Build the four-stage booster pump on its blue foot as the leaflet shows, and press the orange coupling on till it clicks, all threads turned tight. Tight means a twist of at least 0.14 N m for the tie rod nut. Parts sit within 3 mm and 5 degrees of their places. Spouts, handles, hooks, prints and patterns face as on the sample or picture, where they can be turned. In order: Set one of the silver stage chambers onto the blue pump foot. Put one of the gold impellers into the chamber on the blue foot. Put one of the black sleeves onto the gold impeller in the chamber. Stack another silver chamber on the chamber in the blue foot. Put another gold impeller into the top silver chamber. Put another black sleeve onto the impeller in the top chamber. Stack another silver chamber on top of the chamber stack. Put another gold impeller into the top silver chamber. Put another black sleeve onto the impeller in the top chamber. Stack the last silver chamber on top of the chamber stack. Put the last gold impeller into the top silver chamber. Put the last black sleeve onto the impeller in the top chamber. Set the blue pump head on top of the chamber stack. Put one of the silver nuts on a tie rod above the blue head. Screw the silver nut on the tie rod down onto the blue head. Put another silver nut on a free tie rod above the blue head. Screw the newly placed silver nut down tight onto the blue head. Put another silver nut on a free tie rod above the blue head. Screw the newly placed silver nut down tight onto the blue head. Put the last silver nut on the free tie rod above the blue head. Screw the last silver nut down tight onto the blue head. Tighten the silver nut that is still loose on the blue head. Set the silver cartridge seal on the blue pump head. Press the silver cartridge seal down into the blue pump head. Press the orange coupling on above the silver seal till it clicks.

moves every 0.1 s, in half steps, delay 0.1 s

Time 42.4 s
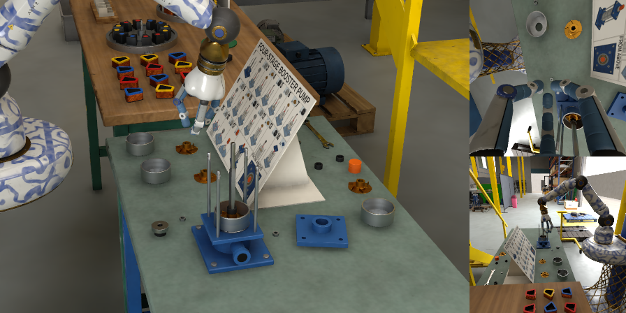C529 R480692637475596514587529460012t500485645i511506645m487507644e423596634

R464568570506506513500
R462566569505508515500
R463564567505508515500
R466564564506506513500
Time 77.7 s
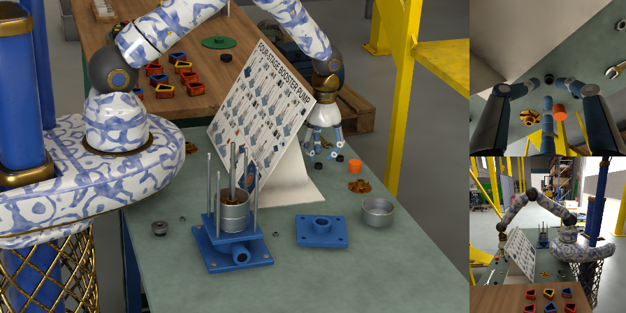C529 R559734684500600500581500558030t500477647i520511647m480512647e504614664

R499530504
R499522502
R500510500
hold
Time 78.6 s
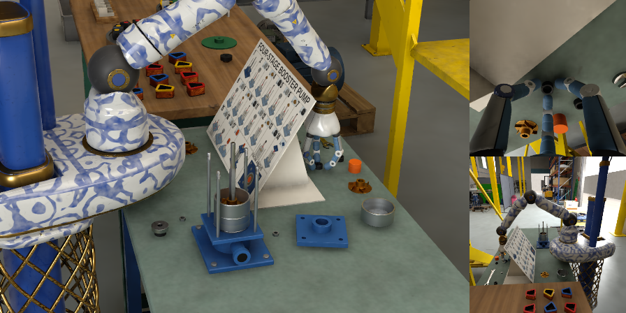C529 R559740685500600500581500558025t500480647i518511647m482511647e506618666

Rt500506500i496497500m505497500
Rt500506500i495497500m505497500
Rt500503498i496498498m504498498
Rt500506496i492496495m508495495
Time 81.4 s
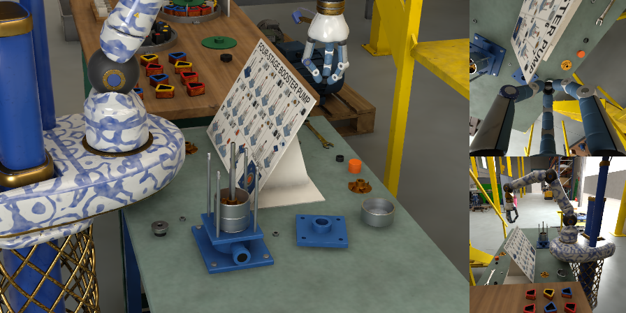C529 R552666650501600500597499524015t500486646i515508646m487508646e473585646

R436474424497522501500
R434482425497522501500
R432488424499520502500
R432492424499520502500
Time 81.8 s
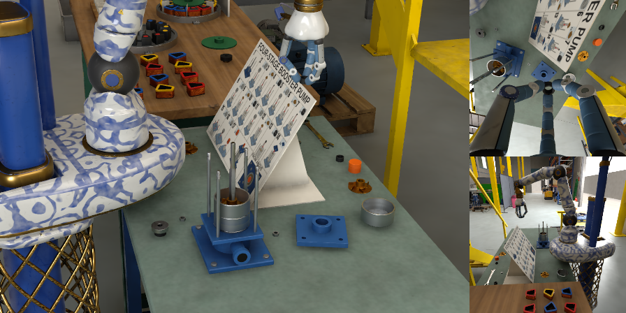C529 R538660633501600499600499508015t500486646i515508646m487508646e459580642

R429498425499520502500
R429500425499520502500
R429500425497520501500
R428500427497520501500
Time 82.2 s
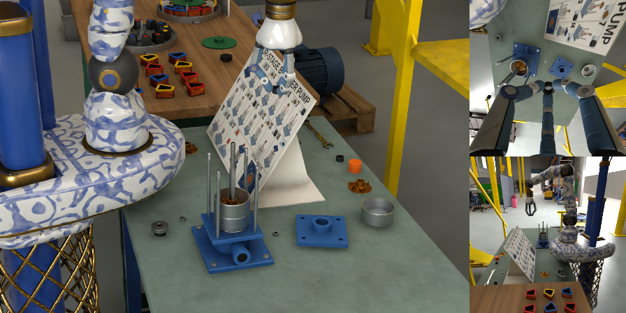C529 R522659616500600500600500493015t500486646i515508646m487508646e446577639

R430502428500518500500i488494494m510493495
R438516435500516500500
R451532448497514501500
R467546467497510501500
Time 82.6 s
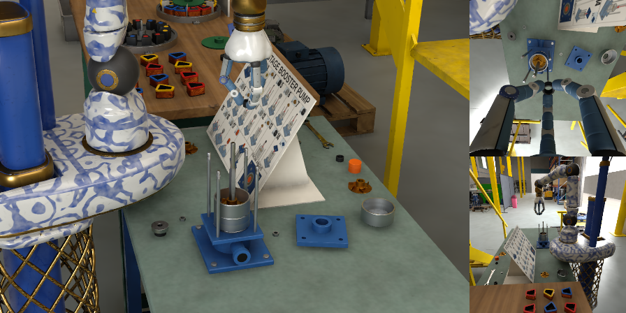C529 R507660600501600500598499479015t500486646i514508646m486508646e438577639

R482552481499506502500
R493542491
R498528499
R499514502
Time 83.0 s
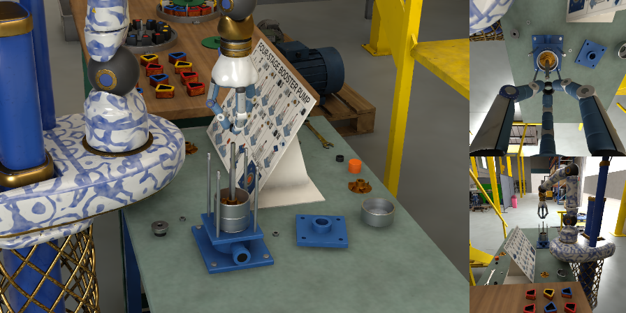C529 R502671595500600499596500474015t500486646i514509646m486508647e440577638

hold
hold
hold
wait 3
R498508499t500508497i489493494m511494494
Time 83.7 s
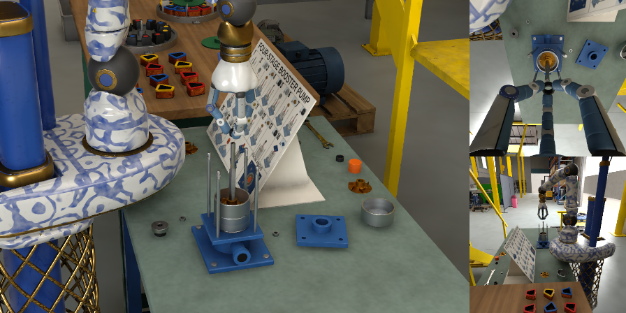C529 R502672595500600499596500474015t500486646i514509646m486508647e440577638

R497516501
R497518503
R497520501
R497520501
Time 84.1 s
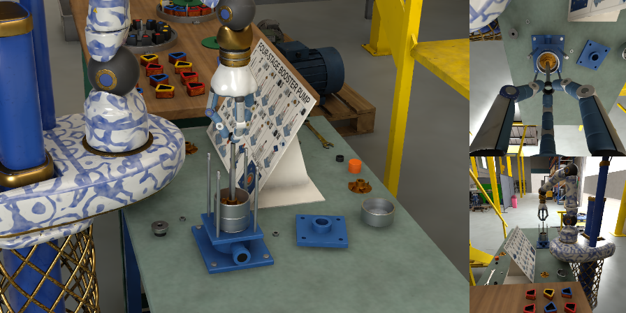C529 R502675595500600499596500474015t500485647i515508646m486508646e441577638

R500524500
R500540500
R500556500
R500566500
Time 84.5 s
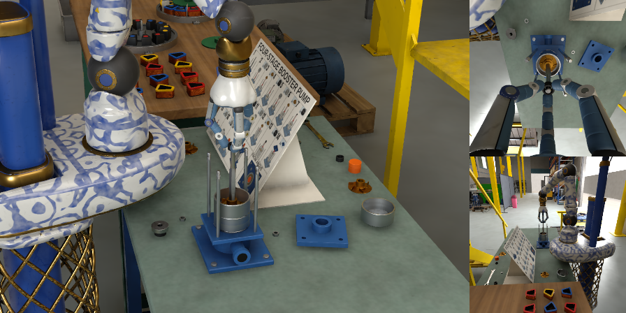C529 R501682596500600499597500474015t500485647i515508646m486508646e445577637

R498570499
R498562499
R498548499
R498534499
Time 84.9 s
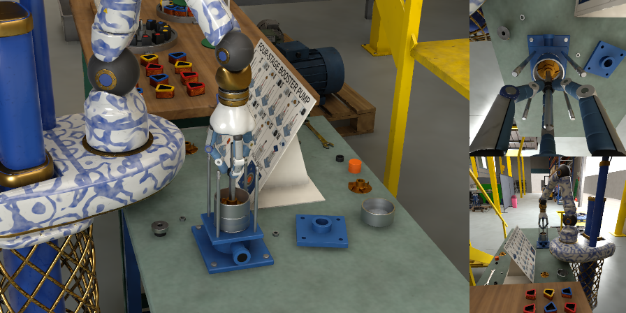C529 R501696595500600499597500474015t500485647i515508646m486508646e455579635

R500524500t500506497i491495496m508495496
R500512500t500502499i497498499m503498499
Rt500499500i501500500m499500500
Rt500499500i501501500
